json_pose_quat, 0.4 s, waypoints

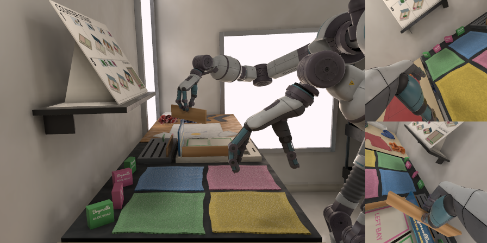R 774 -198 240, 3 0 -100, 75 66 2, 3, tips 21 46 153, 30 69 155, 5 70 154. L 553 549 196, -1 0 -100, -100 0 1, 119, tips 21 14 152, 30 -130 154, 6 -130 154. Base. Camera 703 1246 434, 7 -98 -18, -100 -6 -4
{"right": {"position": [0.774, -0.198, 0.240], "rotation": [0.013, 0.414, 0.910, 0.008], "gripper": 0.003, "thumb": [0.021, 0.046, 0.153], "index": [0.030, 0.069, 0.155], "middle": [0.005, 0.070, 0.154]}, "left": {"position": [0.553, 0.549, 0.196], "rotation": [0.000, 0.707, -0.707, -0.003], "gripper": 0.119, "thumb": [0.021, 0.014, 0.152], "index": [0.030, -0.130, 0.154], "middle": [0.006, -0.130, 0.154]}, "base": [0.000, 0.000, 0.000]}

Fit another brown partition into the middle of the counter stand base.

{"right": {"position": [0.700, -0.212, 0.232], "rotation": [0.003, 0.191, 0.981, 0.002], "gripper": 0.000, "thumb": [0.024, 0.075, 0.141], "index": [0.029, 0.048, 0.146], "middle": [0.006, 0.061, 0.150]}, "left": {"rotation": [0.000, 0.707, -0.707, -0.004]}}
